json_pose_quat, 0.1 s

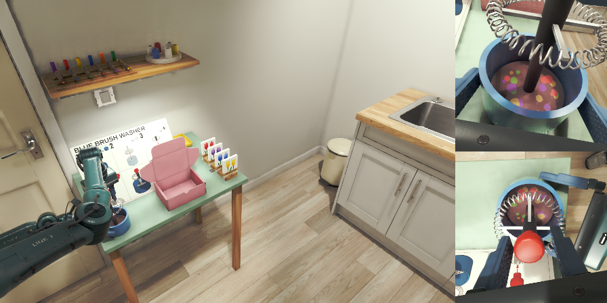R 496 74 148, 0 1 -100, -99 11 0, 44. L 481 81 38, 77 -45 -44, -50 -86 0, 110. Base. Camera 169 -735 900, 65 49 -58, 59 -81 -1
{"right": {"position": [0.496, 0.074, 0.148], "rotation": [0.002, -0.667, 0.745, 0.003], "gripper": 0.044}, "left": {"position": [0.481, 0.081, 0.038], "rotation": [0.138, 0.820, -0.221, 0.510], "gripper": 0.110}, "base": [0.000, 0.000, 0.000]}

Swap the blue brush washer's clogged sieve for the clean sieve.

{"right": {"position": [0.496, 0.074, 0.142], "rotation": [0.003, -0.668, 0.745, 0.004]}, "left": {"position": [0.487, 0.076, 0.036], "rotation": [0.138, 0.820, -0.221, 0.509]}}
